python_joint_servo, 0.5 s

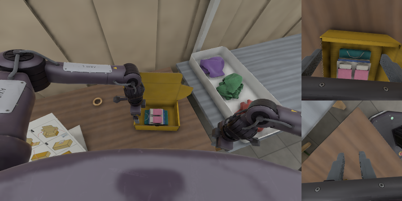R joints 61 86 -97 133 -63 -25 60, 254 -308 919, -1 0 -100, -94 34 1, 26. L joints 81 24 -109 97 -68 -12 71, 415 70 903, 0 0 -100, 100 -3 0, 110. Torso joints 843. Base. Head 0 60. Camera 122 -1 1537, 50 0 -87, 0 -100 0
right.servo_j([1.058, 1.509, -1.687, 2.316, -1.103, -0.432, 1.049])
right.gripper.move(0.026)
left.servo_j([1.409, 0.417, -1.898, 1.702, -1.195, -0.203, 1.245])
left.gripper.move(0.110)
torso.move(0.843)
base.move(0.000, 0.000, 0.000)
head.move(0.001, 1.045)

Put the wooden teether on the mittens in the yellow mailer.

right.servo_j([1.060, 1.513, -1.686, 2.316, -1.105, -0.428, 1.047])
right.gripper.move(0.027)
left.servo_j([1.475, 0.796, -1.982, 1.807, -1.116, -0.178, 0.959])
torso.move(0.842)
